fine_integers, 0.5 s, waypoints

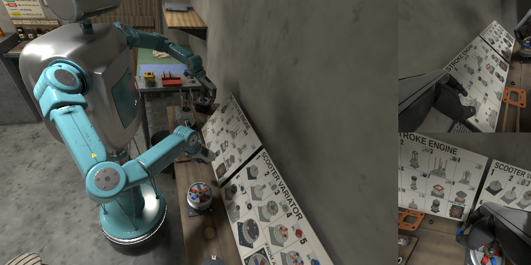R 450 -147 163, -24 34 -91, 96 -4 -27, 2, tips 15 35 124, 16 59 125, 7 45 62. L 466 228 220, -1 -27 -96, -93 37 -9, 16, tips 15 -25 125, 15 -69 125, 7 -43 74. Base. Camera 445 -732 836, -1 75 -66, 100 6 6
44959,-14710,16337,-20020,-18318,-750,173,1501,3529,12390,1590,5929,12515,652,4474,6231,46567,22818,21953,16523,-24580,3215,1620,1486,-2489,12484,1499,-6884,12513,662,-4334,7378,0,0,0

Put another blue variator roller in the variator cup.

45589,-21168,13471,-19320,-22183,-1487,0,1589,4441,12097,1746,4923,12176,646,4422,6292,45474,29087,15254,11850,-27022,1138,1654,1466,-2473,12484,1486,-6853,12506,659,-4330,7383,-1,-17,1
